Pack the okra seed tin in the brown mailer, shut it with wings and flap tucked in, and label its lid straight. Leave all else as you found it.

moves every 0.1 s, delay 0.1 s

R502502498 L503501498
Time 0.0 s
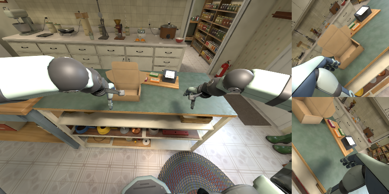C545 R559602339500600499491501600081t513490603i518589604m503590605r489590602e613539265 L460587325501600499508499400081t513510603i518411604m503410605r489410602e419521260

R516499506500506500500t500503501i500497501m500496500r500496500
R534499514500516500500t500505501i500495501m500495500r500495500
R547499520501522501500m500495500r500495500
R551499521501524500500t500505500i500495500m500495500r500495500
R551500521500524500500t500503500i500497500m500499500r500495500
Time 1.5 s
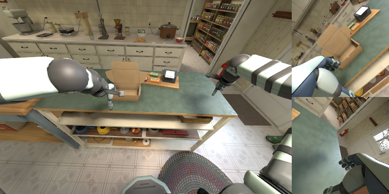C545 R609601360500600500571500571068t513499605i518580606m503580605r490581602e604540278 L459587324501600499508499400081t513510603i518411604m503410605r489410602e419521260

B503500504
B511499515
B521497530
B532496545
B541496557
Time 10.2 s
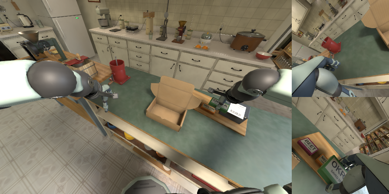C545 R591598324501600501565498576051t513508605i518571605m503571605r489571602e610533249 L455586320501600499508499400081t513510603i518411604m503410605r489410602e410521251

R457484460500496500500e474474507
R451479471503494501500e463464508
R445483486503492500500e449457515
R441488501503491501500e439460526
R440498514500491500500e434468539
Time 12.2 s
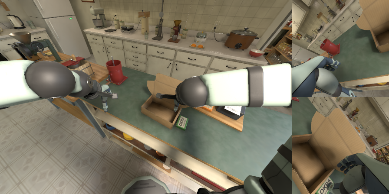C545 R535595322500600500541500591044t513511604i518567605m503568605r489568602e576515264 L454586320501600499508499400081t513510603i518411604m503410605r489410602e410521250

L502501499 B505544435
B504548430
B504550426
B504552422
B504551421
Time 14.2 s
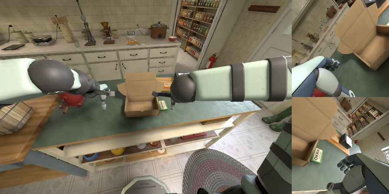C545 R531595326500600500542500591044t513511604i518567605m503568605r489568602e567515269 L450586324500600499508499400081t513510603i518411604m503410605r489410602e403523256

hold
hold
Rt500499500i500502500
Rt500492501i500510500m500504500r500502500
Rt499481500i500523496m500514499r500510499
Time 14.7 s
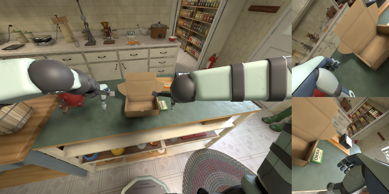C545 R531595326500600500542500591045t513511604i518569605m503568605r489568602e567515269 L450586324501600499508499400081t513510603i518411604m503410605r489410602e404523256

Rt500466491i500532490m500530493r500525495
Rt499469487i500530487m500535487r500535489
Rt499478487r500530487
Rt500488490i500511492m500513493r500520489
Ri500505496m500507496
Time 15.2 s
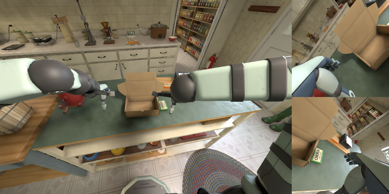C545 R531595326500600500542500591081t512473593i518606593m503606594r489605591e567515269 L450586324501600499508499400081t513510603i518411604m503410605r489410602e404523256

hold
R500503502500498500500t501502502i500497502m500497502r500498502
R499515511500490500500t500506506i500493506m500492506r500493506
R498527520500483500500t500510508i500490508m500489508r500490508
R497533525500480500500t500510507i500489508m500489508r500489508
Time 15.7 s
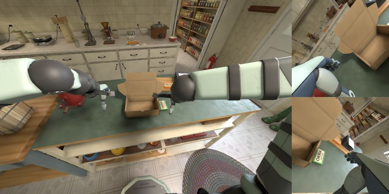C545 R531599329500600500533500594081t513473593i518605594m503605596r489607592e568517272 L450586324501600499508499400081t513510603i518411604m503410605r489410602e404523257

R497533525500480500500t500508504i500494504m500495503r500495504
R497532524500479500500t500505503i500495504m500495503r500495503
R497532523501479500500t500504502i500496502r500496502
R497532523501480500500t500498499i500497501r500496502
R498528521501482500500t500494496i500498500r500499500
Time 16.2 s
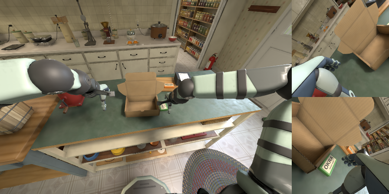C545 R529617342500600500497500600081t513483600i518595601m503595602r489596598e575529283 L450586324501600499508499400081t513510603i518411604m503410605r489410602e404523256

R499516512500489500500t500499499r500499501
Rt500503502i500502499
R499499498t500507503i500499500m500498500
Rt500511504i500495502m500496501
Rt500497498i500503499m500501500
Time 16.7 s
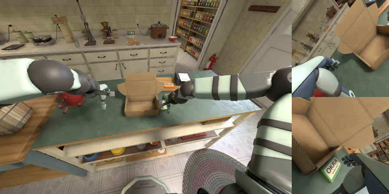C545 R528623346500600500484500599081t513484600i518594601m503594603r489595600e579535287 L450586324501600499508499400081t513510603i518411604m503410605r489410602e404523256

Rt500498500i500501501m500502500
R499499500t500502501i500501500m500501500
R498498500t500512504i500495502m500497501
Rt500499500i500499500m500501500
Rm500501499
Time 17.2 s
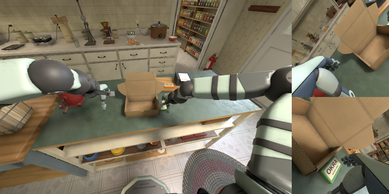C545 R528623347500600500484500599081t512491603i518592602m503593603r489595600e578535287 L450586324501600499508499400081t513510603i518411604m503410605r489410602e403523256

Rm500502499
hold
R499505504
R498514512
R497519518500500501500
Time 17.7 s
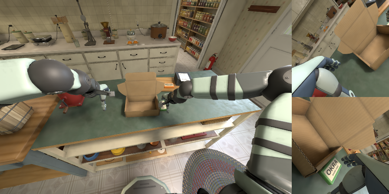C545 R527624348500600500484500599081t512484601i518594601m503595602r489595600e577535288 L450586324501600499508499400081t513510603i518411604m503410605r489410602e403523256

R496518520
R496515517t500501500e492516514
R497514510e494514511
R498514505e495512509
R499515501e497511507
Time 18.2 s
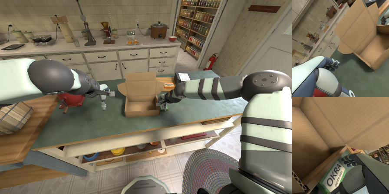C545 R526633356499600500484500599081t513485601i518594601m503595602r489595600e574542294 L450586324501600499508499400081t513510603i518411604m503410605r489410602e404523256

R500512500
hold
hold
hold
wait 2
Rt500503502i500498502m500497502r500496502
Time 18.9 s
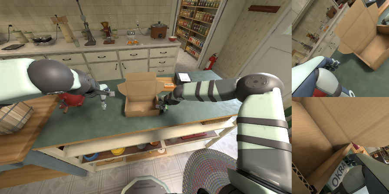C545 R526637357499600500484500599081t513485601i518594601m503595602r489595600e573546296 L450586324501600499508499400081t513510603i518411604m503410605r489410602e404523256

R500500499t500506503i500495503m500493503r500493503
Rt500510503i500491503m500490502r500490502
Rt500503501i500498501m500495501r500495501
Rt500508503i500495502m500501500r500497500
Rt500508502m500502500
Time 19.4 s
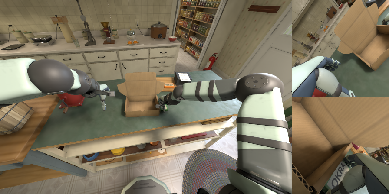C545 R526637357499600500484500599081t512489603i518591603m503588605r489587602e573546296 L450586324501600499508499400081t513510603i518411604m503410605r489410602e404523256

Rt500509503i500492503r500499500
Ri500493502m500499500
Rt501511504
hold
R501499498
R501494496
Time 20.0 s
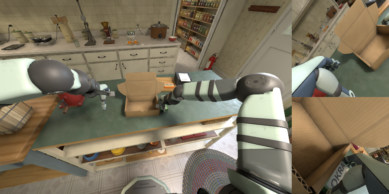C545 R526637357499600500484500599081t512487602i518592603m503589605r489586602e573545296 L450586324501600499508499400081t513510603i518411604m503410605r489410602e404523256

R501487492
R502478488
R503472484i499497501r500497501
R503469481t500511503i499497501m500497501r500496501
R502469482500494500500t499510502i500496501m500496501r501494501
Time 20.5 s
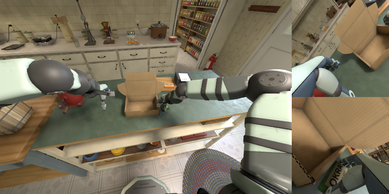C545 R526629352499600500484500599081t513492604i518584606m503589605r489588602e576540292 L450586324501600499508499400081t513510603i518411604m503410605r489410602e404523256

R500469486500484499500t499511502i500496501m500494501
R495471491500477499500t498511502i500496501
R489475494500474500500t498512502i500499500m501494501r501493502
R482481497500472500500t497514502m501494501
R474486498500472500500t497515503i500499500m501493501r501492502e498504505
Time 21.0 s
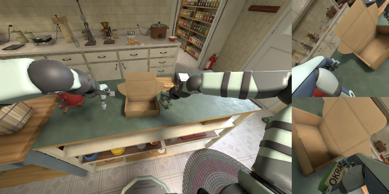C545 R525615347500600500457500590078t514493604i518580607m503588605r489588602e583534283 L450586324501600499508499400081t513510603i518411604m503410605r489410602e403523256

R468491499500473500500t497516503r501493501
R465493499500473500500t498517503m500492501
R463494499500473500500t498519503
R463495499500473500500t497519503i500502500m500491501r502491502
R463495499500473500500t497520503i500501500m501490501r502490502
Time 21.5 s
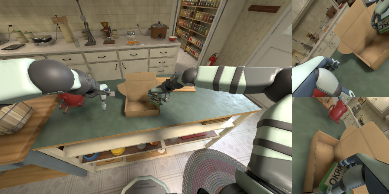C545 R509610347500600500419500559076t513494605i518576608m503589605r489589602e578535287 L450586324501600499508499400081t513510603i518411604m503410605r489410602e404523256

R463495500500473500500m501489501
R471495499501478500500t497518502i500496500m501490500r502490502
R486497499501489500500
Ri500496500
Rt501522502i500498500r501495501
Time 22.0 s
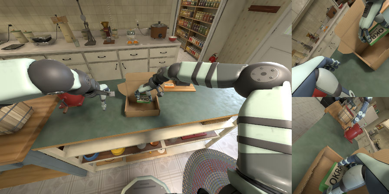C545 R494608347500600500403500523072t512496605i518574608m504587605r489590602e566537293 L450586324501600499508499400081t513510603i518411604m503410605r489410602e404523256

Rt501522501i500497500m499493501r501495501
R500499499
R499502500t498519501r502497501 L500499502500500499500
R494515504t496518501m500490501 L503495515501500494500
R490529508 L506491530502500488500
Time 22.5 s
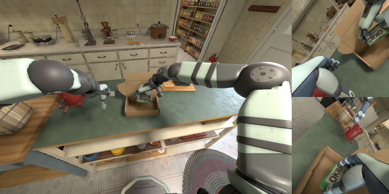C545 R493608347500600500403500523066t515500606i517570608m503587605r488593601e565537294 L450586324501600499508499400081t513510603i518411604m503410605r489410602e404523256

R491537508t496517500m501489500r502494502 L506490540502500485500
R496536505 L505491542502500485500
R500533501r502493502 L505492541502501486500
R501528499 L506494540502501488500
R501522499e498518508 L504500540502500491500
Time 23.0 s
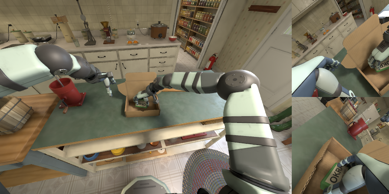C545 R490625350500600500403500523066t513500606i517570608m504587605r489594601e561546299 L454582343525597501507499400081t513510603i518411604m503410605r489410602e403529263

R500518500 L501505541501500494500
R501519499 L499510541501500497500
R501521498t502518500i500495500m500493501r500497501 L498512539
R501520498t502510500i500495500 L498510524
Rt502504499i501498499m499501500r499499500 L498504510
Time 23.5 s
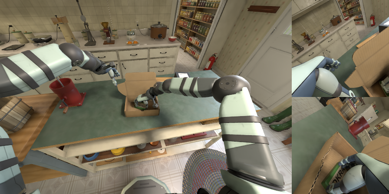C545 R489631351497600502403496524057t511507606i517576607m504577605r490587602e561551303 L454585366534594503507500400081t513510603i518411604m503410605r489410602e410535277

R501519497t502499499i501501499m499503500r499501500
hold
Rt502498500i501502500
Rt501497500r500501500
Rt501501500i501498500m499500501
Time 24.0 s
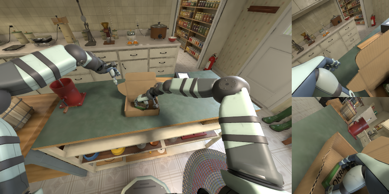C545 R489632352495600503403495523060t512504605i517577605m504577605r489587603e561552303 L454586368534594503507501400081t513510603i518411604m503410605r489410602e411536279

Rt500496500i501504500m499504501r500501499 L498501501
Ri501503500m499502501r500495500 L497501502
Rt500493499i501506500m499506501r500496500
Ri501508500m499507501r500496500
Rt500497500i501509500m499508501
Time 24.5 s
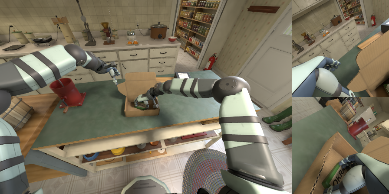C545 R489632352495600503403494523065t512499605i517577605m504577604r489584603e561552303 L454586369534594503507501400081t513510603i518411604m503410605r489410602e411536279

Ri502509499m499508501
R501516497
Rm500502503
Ri500499500
R500500500500500500500i500497501m501495504
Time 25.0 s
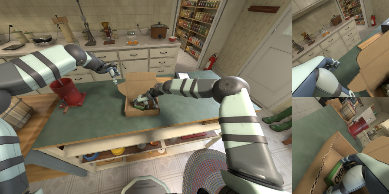C545 R489632352495600503403494524080t512496605i519587604m502590603r489582602e562552303 L454586368534594503507501400081t513510603i518411604m503410605r489410602e411536278

Ri499496501m501492504
Ri499496501m501489503
Ri499497500
Rm500492501
Rm500492501
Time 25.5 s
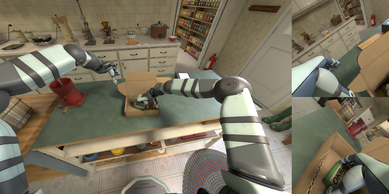C545 R489631351493600504403492523076t512496605i518583605m503587606r489582602e563552302 L454586368534594503507500400081t513510603i518411604m503410605r489410602e411536277

R503505498498500497500t500495499i500505500m500497501r500506500
R506512495496500494500t500492498i500509498m500502500r500509499
R508518493495500491500t500490496i500510496m500507498r500511497
R506518493i500506497m501506498 L500501500
R503512495496500494500i500507497
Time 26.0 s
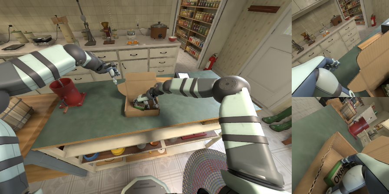C545 R490632351497600502403496524081t512489603i517589604m502592604r489591601e561551303 L454586368534594503507501400081t513510603i518411604m503410605r489410602e411536278

R501497496t500498499i501506497m503501501
R500480496i501505497
R499466496i501502498m503498501
R501459496500503498500i500501499m500499500
R505462496500515499500i500501499m499499500
